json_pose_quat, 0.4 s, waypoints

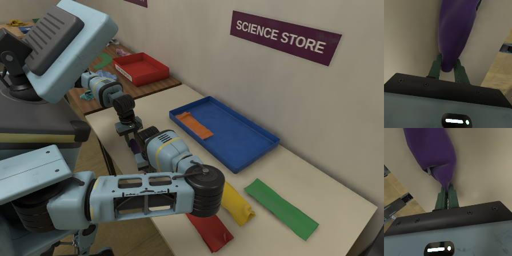R 393 -104 17, 3 9 -100, 95 -31 0, 4. L 425 115 17, -1 -10 -100, -99 12 0, 29. Base. Camera 119 -638 714, 53 58 -62, 75 -66 2
{"right": {"position": [0.393, -0.104, 0.017], "rotation": [0.027, -0.808, -0.587, -0.037], "gripper": 0.004}, "left": {"position": [0.425, 0.115, 0.017], "rotation": [0.035, 0.662, -0.748, 0.033], "gripper": 0.029}, "base": [0.000, 0.000, 0.000]}

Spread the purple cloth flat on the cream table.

{"right": {"position": [0.394, -0.107, 0.024], "rotation": [0.028, -0.795, -0.605, -0.037], "gripper": 0.006}, "left": {"position": [0.425, 0.115, 0.025], "rotation": [0.034, 0.663, -0.748, 0.029], "gripper": 0.026}}
